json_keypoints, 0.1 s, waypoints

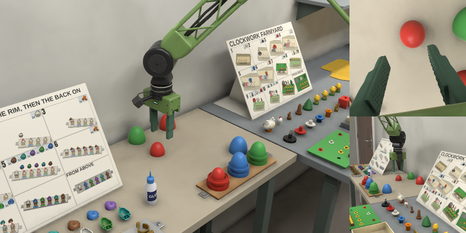R 909 22 73, 0 0 -100, 87 -50 0, 55. Base. Camera 636 1064 699, 19 -86 -47, -97 -22 1
{"arm": {"points": [909.5, 21.5, 193.0, 876.6, 40.3, 73.2, 941.4, 3.1, 72.8]}, "base": [0.0, 0.0, 0.000]}

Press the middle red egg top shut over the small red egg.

{"arm": {"points": [919.0, 20.0, 181.6, 886.9, 38.6, 61.5, 951.8, 1.5, 61.7]}, "base": [0.4, 0.3, 0.000]}
